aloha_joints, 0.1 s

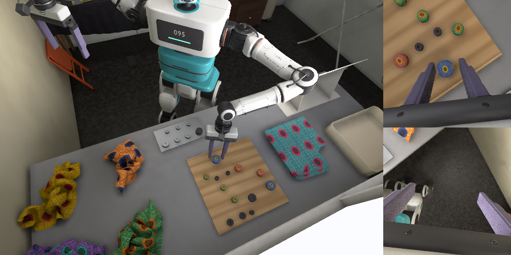R joints -12 131 32 96 -49 98 -155, 385 -356 424, 0 0 -100, 0 -100 0, 128. L joints 90 64 -112 121 -120 68 80, 442 299 76, 29 8 -95, 26 -97 0, 48. Torso joints 382. Base. Camera 858 283 954, -50 -14 -85, -34 94 5
[1.577, 1.116, -1.951, 2.111, -2.089, 1.179, 1.402, 0.38, -0.217, 2.281, 0.557, 1.680, -0.847, 1.709, -2.697, 1.00, 0.382, 0.000, 0.000, 0.000]

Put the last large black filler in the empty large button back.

[1.609, 1.165, -1.980, 1.998, -2.058, 1.102, 1.262, 0.38, -0.217, 2.281, 0.556, 1.681, -0.847, 1.709, -2.697, 1.00, 0.383, 0.000, 0.000, 0.000]
